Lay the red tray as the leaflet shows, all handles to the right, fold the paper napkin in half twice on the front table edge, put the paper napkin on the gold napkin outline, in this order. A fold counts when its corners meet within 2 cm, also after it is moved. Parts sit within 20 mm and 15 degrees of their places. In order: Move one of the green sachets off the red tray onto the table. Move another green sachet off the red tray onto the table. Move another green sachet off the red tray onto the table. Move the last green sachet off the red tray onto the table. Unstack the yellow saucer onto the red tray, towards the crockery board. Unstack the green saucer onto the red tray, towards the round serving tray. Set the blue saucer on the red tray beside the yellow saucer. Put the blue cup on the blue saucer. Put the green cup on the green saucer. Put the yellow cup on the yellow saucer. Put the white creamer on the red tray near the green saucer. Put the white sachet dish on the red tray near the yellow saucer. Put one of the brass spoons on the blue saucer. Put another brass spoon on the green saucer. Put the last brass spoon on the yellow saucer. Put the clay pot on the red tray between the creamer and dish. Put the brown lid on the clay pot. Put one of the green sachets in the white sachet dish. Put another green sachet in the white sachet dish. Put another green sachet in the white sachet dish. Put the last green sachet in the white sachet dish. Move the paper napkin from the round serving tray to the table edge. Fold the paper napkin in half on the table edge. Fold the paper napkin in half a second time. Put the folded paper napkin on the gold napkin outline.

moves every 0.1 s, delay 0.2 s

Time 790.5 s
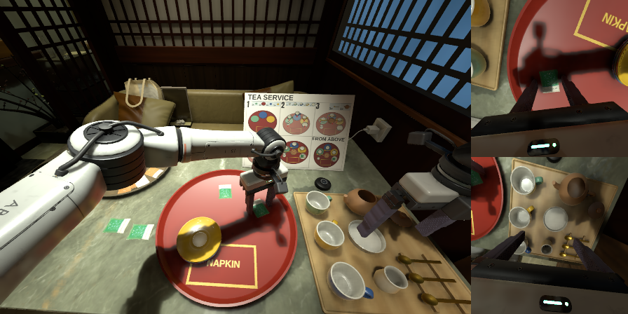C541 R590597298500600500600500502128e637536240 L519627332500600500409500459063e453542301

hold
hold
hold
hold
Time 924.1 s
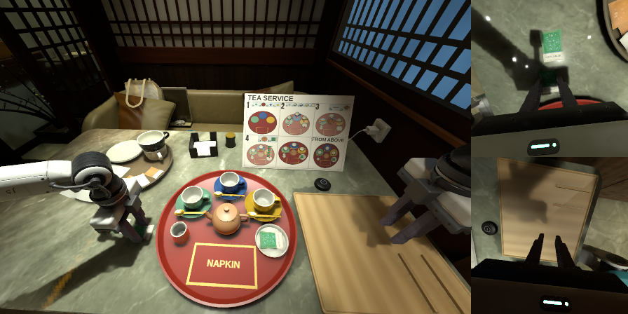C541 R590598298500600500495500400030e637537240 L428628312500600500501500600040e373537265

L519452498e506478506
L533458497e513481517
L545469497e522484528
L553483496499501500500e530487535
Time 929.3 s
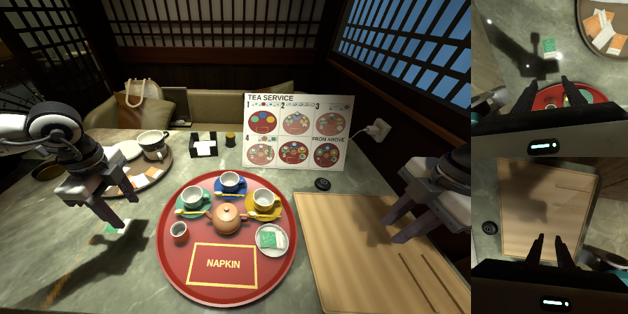C541 R590598298500600500495500400030e637537240 L421604314501600500505500600063e369531257

L478536502
L489530501
L496521501
L500512501
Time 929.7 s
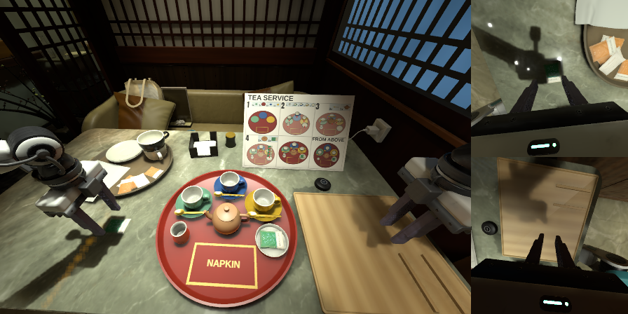C541 R590598298500600500495500400030e637537240 L407619314501600499505501600063e367536253

hold
hold
hold
L500500500
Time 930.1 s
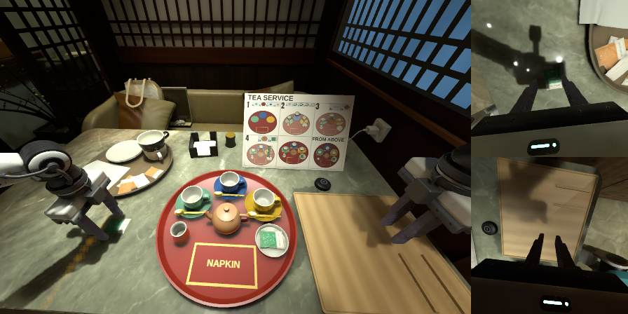C541 R590598298500600500495500400030e637537240 L406623315500600500505500600063e367537254

L500501500
L501505504
L502510509500499500500
L502512507
L501511502
L500507500
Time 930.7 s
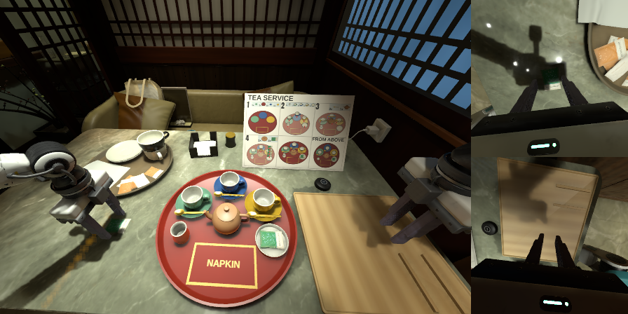C541 R590598298500600500495500400030e637537240 L407626317500600500504500600063e369538257

L500503500500500500476
hold
hold
hold
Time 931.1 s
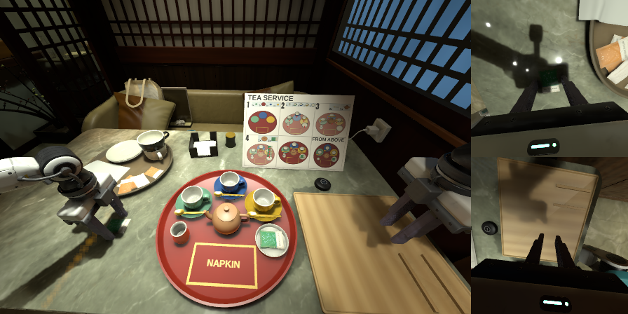C541 R590598298500600500495500400030e637537240 L407629317500600500504500600063e369538257

hold
hold
L500498500
L501485500
L503468500e499489496
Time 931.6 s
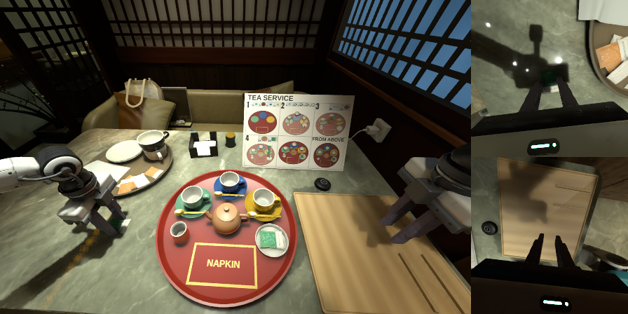C541 R590598298500600500495500400030e637537240 L407629317500600500504500600040e369538257

L511455499e499485497
L521449497500500500500e502484502
L536456496
L548468495
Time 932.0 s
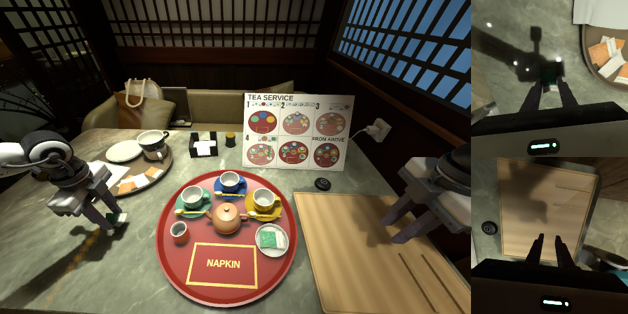C541 R590598298500600500495500400030e637537240 L411613317500600500504500600040e369532256

L556483494
L560493494
L562498494e529489538
L562500494e534488538
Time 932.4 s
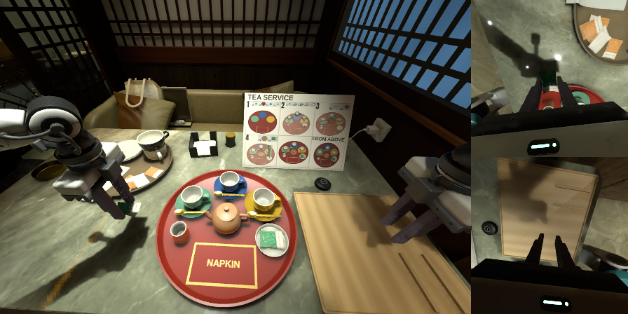C541 R590597298500600500495500400030e637536240 L432601315500600500504500600040e376527269

L561501494
L561500494
L561500494
L562500493500501499500
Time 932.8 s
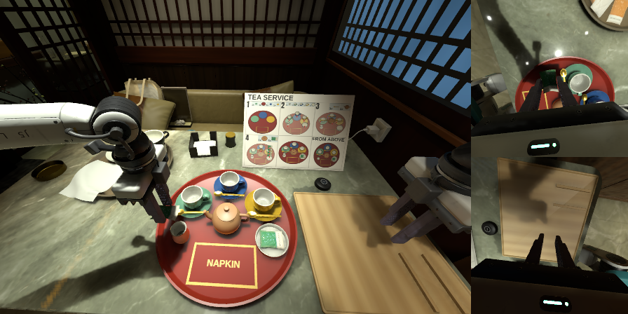C541 R590597298500600500495500400030e637536240 L460601312499600500504500600040e394523286

L562500493e552495525
L562500494
L561500494
L561502494
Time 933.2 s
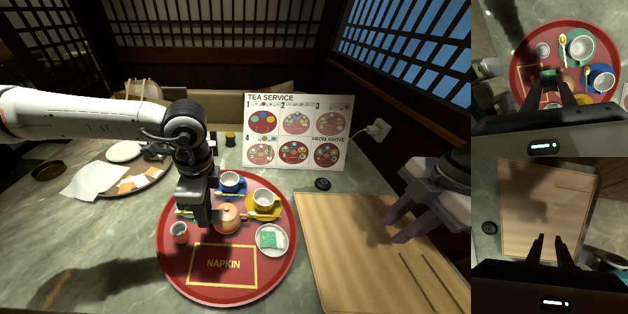C541 R590598298500600500495500400030e637536240 L487601309499600500505500600040e418522298

L560508494
L556516494
L544527496
L530535498
